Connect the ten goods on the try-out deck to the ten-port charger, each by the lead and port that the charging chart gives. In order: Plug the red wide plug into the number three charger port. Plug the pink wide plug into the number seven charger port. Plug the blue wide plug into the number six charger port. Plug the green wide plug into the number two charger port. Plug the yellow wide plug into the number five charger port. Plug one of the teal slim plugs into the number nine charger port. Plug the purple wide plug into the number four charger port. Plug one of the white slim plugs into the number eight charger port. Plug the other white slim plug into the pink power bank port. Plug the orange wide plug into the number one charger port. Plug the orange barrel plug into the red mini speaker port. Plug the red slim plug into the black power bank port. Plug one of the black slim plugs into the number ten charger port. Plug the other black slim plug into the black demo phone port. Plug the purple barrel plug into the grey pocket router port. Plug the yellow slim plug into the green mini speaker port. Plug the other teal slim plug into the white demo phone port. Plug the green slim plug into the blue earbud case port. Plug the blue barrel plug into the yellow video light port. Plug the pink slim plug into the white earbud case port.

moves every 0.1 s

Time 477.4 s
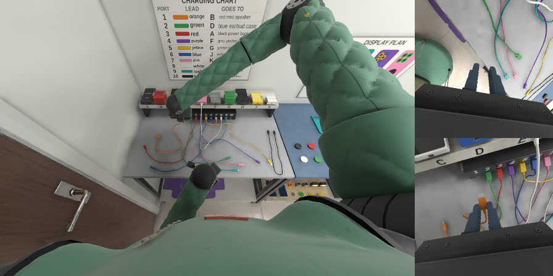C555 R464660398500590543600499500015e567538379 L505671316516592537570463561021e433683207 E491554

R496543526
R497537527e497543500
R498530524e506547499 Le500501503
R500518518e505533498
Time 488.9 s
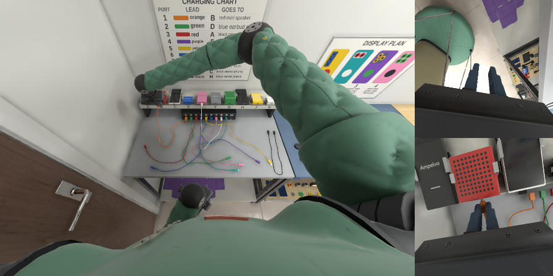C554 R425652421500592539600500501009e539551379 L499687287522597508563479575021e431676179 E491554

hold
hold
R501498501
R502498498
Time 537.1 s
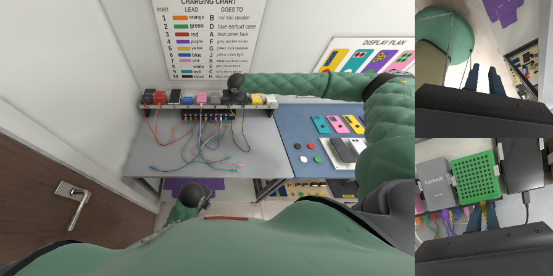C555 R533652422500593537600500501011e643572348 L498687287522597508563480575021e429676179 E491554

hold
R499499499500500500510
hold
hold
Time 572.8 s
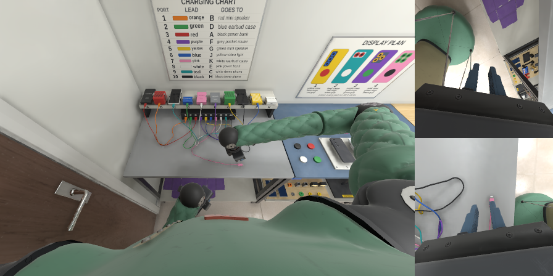C555 R543671340540591509521500402024e644596340 L498687287522597508563480575021e429676179 E491554

R493514487500506500500e499550472
R495514489500505500500e498544473
R497508493501503500500e499526483
hold
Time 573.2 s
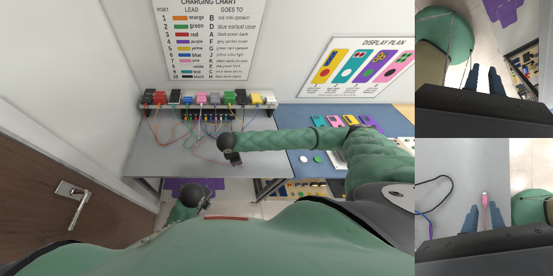C554 R541675337540591506515500401024e643612330 L498687288522597508563480575021e429676179 E491554

hold
R500500500500500500500
R504508499500502500500
R508515499500504499500e507506489
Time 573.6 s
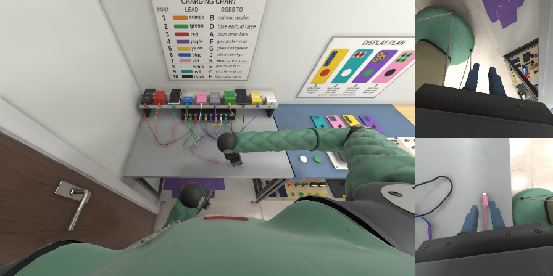C554 R543678337540591506513500401024e644613329 L498687288522597508563480575021e429676179 E491554

R507518499
R504517499500502500500
R501513500
R500510499
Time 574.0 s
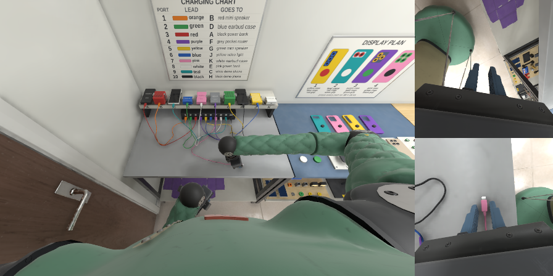C554 R544685338541591504510500401024e645616326 L498687288522597508563480575021e429676179 E491554

R499505499
hold
hold
R499498499500500500476
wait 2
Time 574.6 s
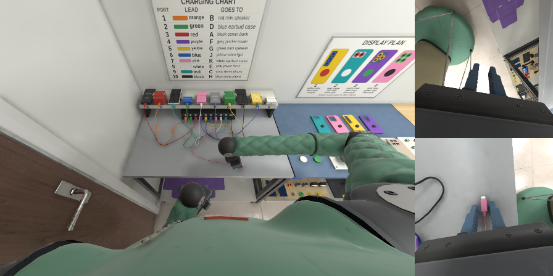C554 R544686338541591504510500401015e645616325 L498687288522597508563480575021e429676179 E491554

hold
hold
hold
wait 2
R506483500500495500500
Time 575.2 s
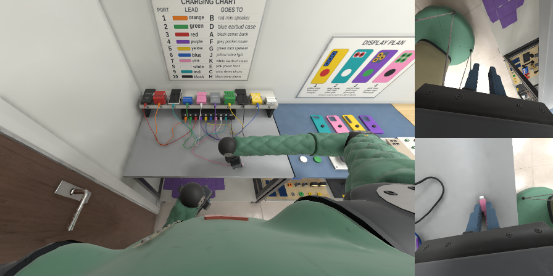C554 R544686338541591504510500401011e645616325 L498687288522597508563480575021e429676179 E491554

R514469502500489500500
R525467504500484500500
R535472505500480500500
R540478507500477500500e541454479
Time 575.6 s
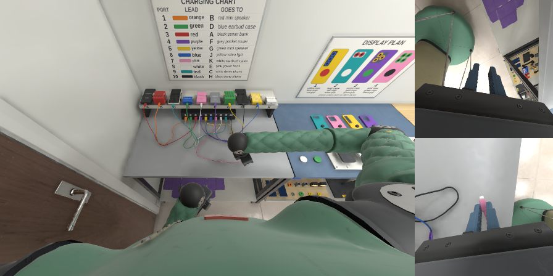C554 R554674339538591513532500405011e656604321 L498687287522597508563480575021e429676179 E491554

R540482510500476500500e541452474
R540484514500474500500e541452467
R540485518500472500500e539452462
R538486521500472500500
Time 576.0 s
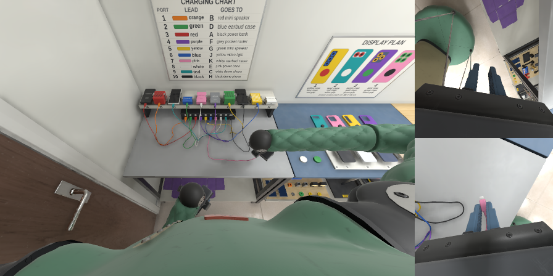C554 R571667346531592526565500424011e673584309 L498687288522597508563480575021e429676179 E491554

R537485523500472500500
R534484527500472500500
R531484530500472500500
R527485532500473500500
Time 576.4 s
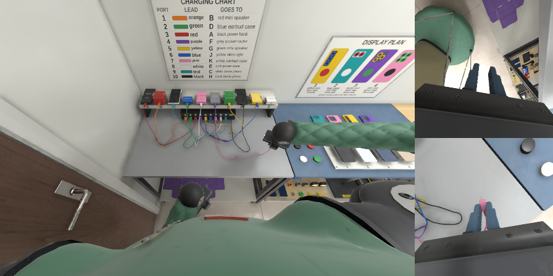C554 R586661358518592536590499457011e684567292 L497687288522597508563480575021e428676180 E491554

R525485536501474500500
R519485537501478501500
R516484539500481500500
R511486535500485500500
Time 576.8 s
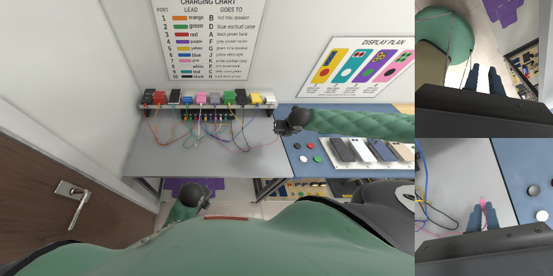C554 R595656374504592540599500489011e687559285 L497687288522597508563480575021e428676180 E491554

R507489529500489500500
R503493516501494500500
hold
hold
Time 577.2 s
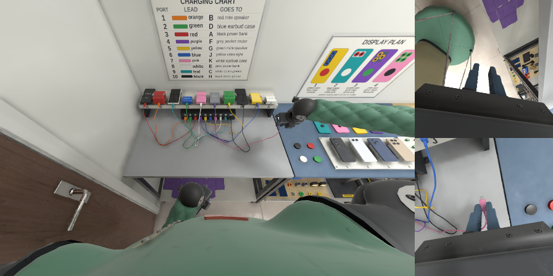C554 R597653382500592540600500500011e687558284 L497687288522597508563480575021e428676179 E491554

R499498498
hold
hold
hold
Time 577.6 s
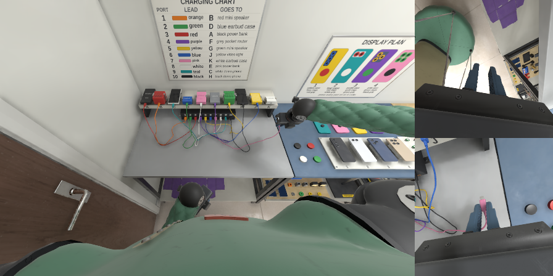C554 R597653382500592540600500500011e687558285 L497687288522597508563480575021e428676179 E491554

hold
hold
R499496512
R500494526
R500493536
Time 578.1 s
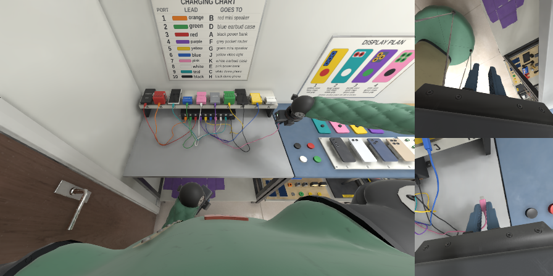C554 R597652388500592540600500500011e686560288 L497687288522597508563480575021e428676180 E491554

R500494538e491508523
R499495540e490508525
R499497538e489509525
R499499537e489510524
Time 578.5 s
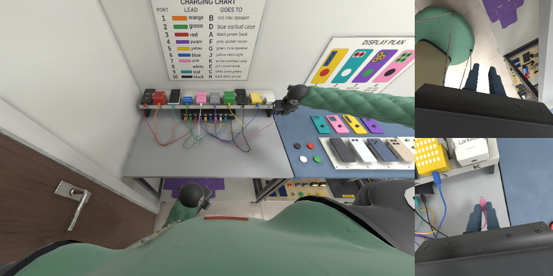C554 R597652404500592540600500500011e682564297 L497687288522597508563480575021e428676179 E491554

R500499535e489509523
R499499528
R499500520
R500498510
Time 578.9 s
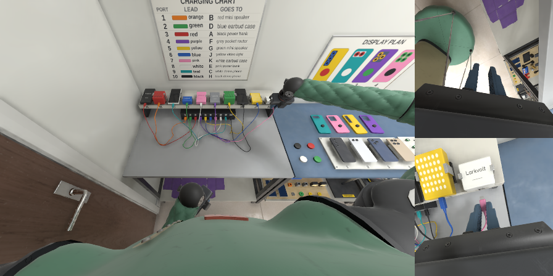C555 R597652417500592540600500500011e678566305 L497687287522597508563480575021e428676179 E491554

hold
hold
hold
hold
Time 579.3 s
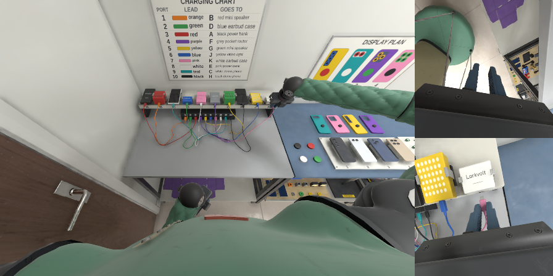C554 R597652418500591540600500500011e678567305 L497687287522597508563480575021e428676179 E491554

hold
R499498504499499500500
R499498508498499500500
R499498508
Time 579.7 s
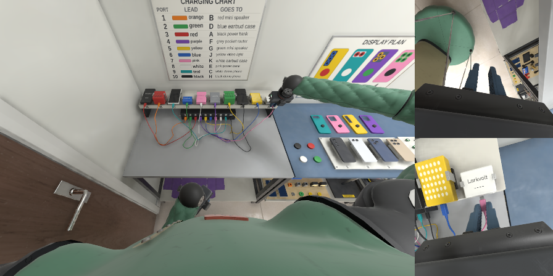C554 R597652420499592539600500501011e677567307 L497687287522597508563480575021e428676179 E491554

R499498506
R500499506
R500499508
R499499508
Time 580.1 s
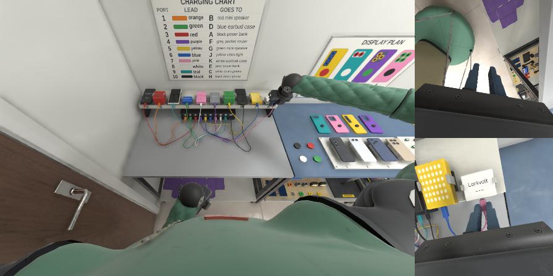C554 R597652423499593538600500501011e676568309 L497687288522597508563480575021e428676180 E491554

R499499508
R499499506
hold
R499499503
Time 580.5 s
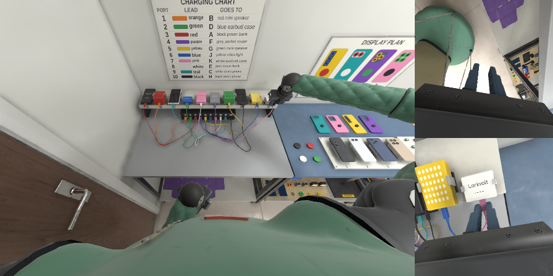C554 R597652423500593537600500501011e676568311 L497687288522597508563480575021e428677180 E491554

R499499500
R499499499
hold
hold
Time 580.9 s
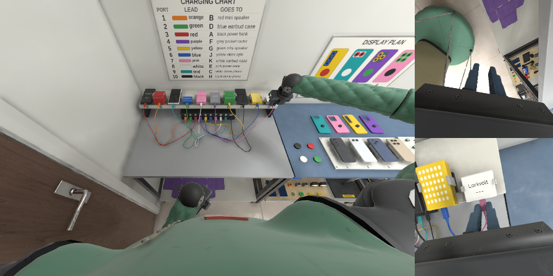C554 R597652422500592538600500500011e676568309 L497687288522597508563480575021e428676179 E491554

R498499500500499500510
hold
hold
R498499499501500500500
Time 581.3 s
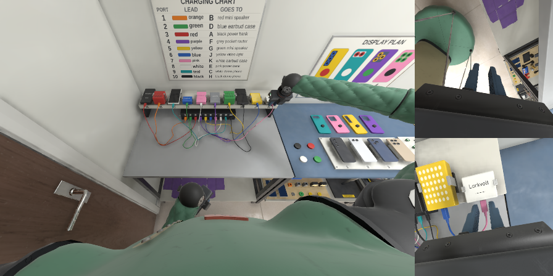C554 R597652422500592538600500501021e676568309 L497687288522597508563480575021e428676179 E491554

R499498498
hold
R500492492
R499485482
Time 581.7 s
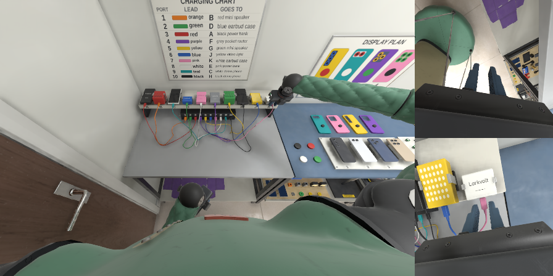C555 R597650420500592539600500501021e677567307 L497687287522597508563480575021e428676179 E491554

R499482469
R498486456501500500500
R489490452503500500500
R474489458504500500500
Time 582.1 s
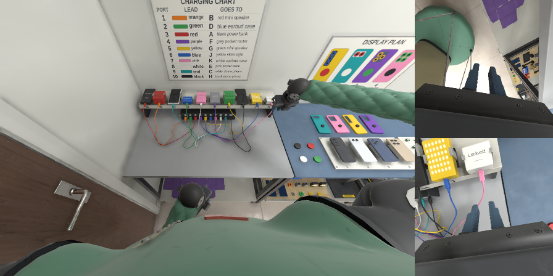C554 R594645403500591542600500501021e682563298 L497687288522597508563480575021e428676179 E491554

R462487467504500500504
R458484476504500500500e495503510
R461485482503500500508e494502514
R468487487502500500500
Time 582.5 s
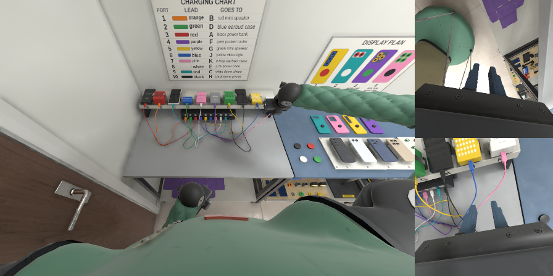C554 R578640393500589546600500501030e681564300 L497687288522597508563480575021e428676179 E491554

R478491490
hold
hold
R499498499
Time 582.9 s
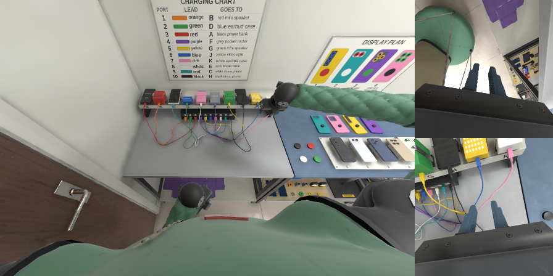C554 R575638392500589546600500501030e680565302 L497687288522597508563480575021e428676179 E491554

hold
R504497493500500500530
R514496481
R523494471
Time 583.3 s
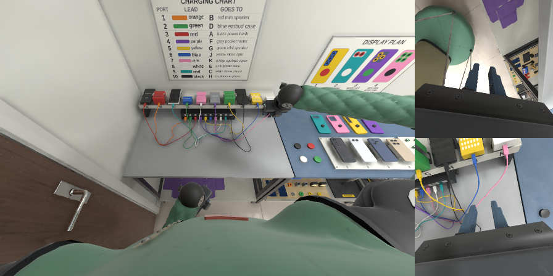C555 R579637387500589546600500501040e682563298 L498687287522597508563480575021e429676179 E491554

R528493465501500500500
R529493463
R528493464
R524494469
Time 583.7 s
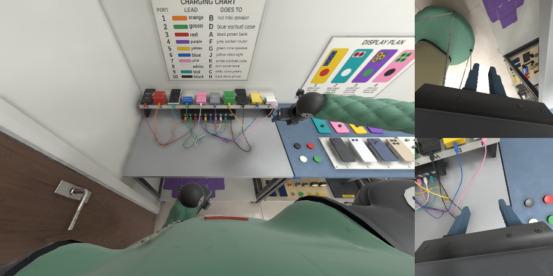C554 R591635373500588547600500501060e689554280 L497687288522597508563480575021e428676180 E491554

R520495474
R512497483
R505497491
hold
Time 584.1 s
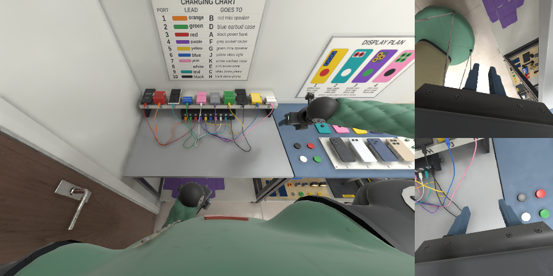C554 R595634367500588547600500501060e691548270 L497687288522597508563480575021e428676180 E491554

hold
hold
hold
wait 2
R500498499
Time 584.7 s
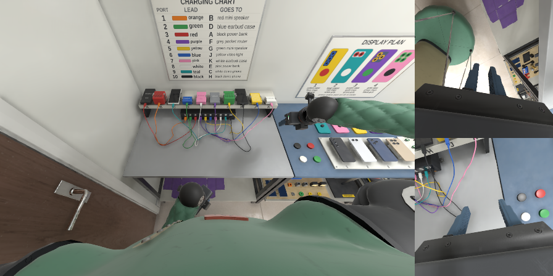C554 R595634367500588547600500501060e691548269 L497687288522597508563480575021e428676180 E491554

hold
hold
hold
hold
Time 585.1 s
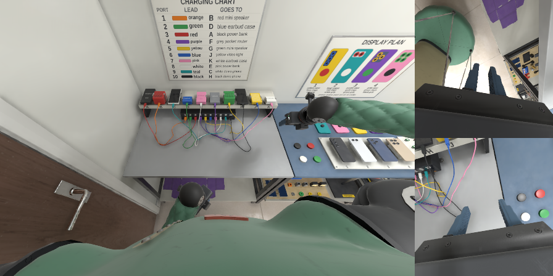C554 R596634367500588547600500501060e691548269 L497687288522597508563480575021e428676180 E491554

hold
hold
hold
hold
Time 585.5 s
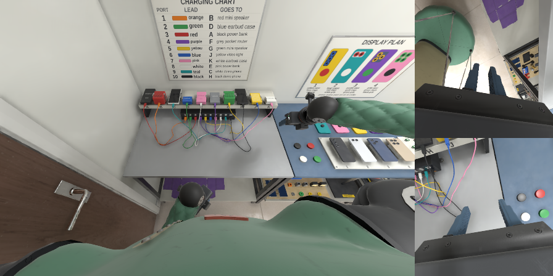C554 R596634367500588547600500501060e691548269 L497687288522597508563480575021e428676180 E491554

done
